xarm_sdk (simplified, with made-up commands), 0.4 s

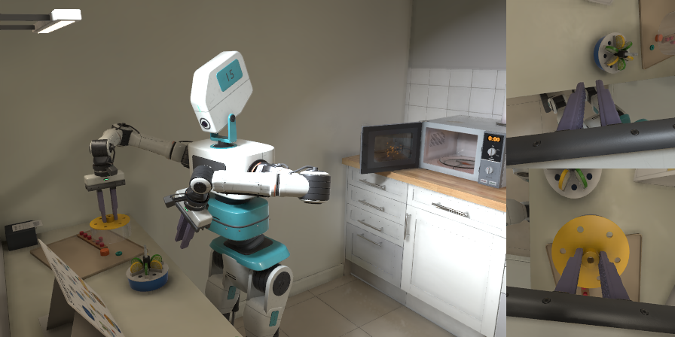R 451 -205 208, 0 -1 -100, 98 -17 0, 28. L 390 181 223, 0 -50 -87, 1 -87 50, 20. Base. Camera 1006 1203 778, -64 -72 -27, -74 67 -3
right.set_servo_cartesian([450.7, -205.3, 207.6, 179.8, 0.3, 80.0])
right.set_gripper_position(189)
left.set_servo_cartesian([390.4, 181.1, 222.5, 149.9, 0.1, 0.4])
left.set_gripper_position(133)
base.move(0.0, 0.0, 0.0)

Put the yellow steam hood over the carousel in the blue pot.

right.set_servo_cartesian([416.6, -120.3, 236.9, 180.2, -0.1, 90.9])
right.set_gripper_position(160)
left.set_servo_cartesian([390.4, 181.0, 222.6, 149.9, 0.1, 0.4])
base.move(-0.2, 0.0, 0.0)
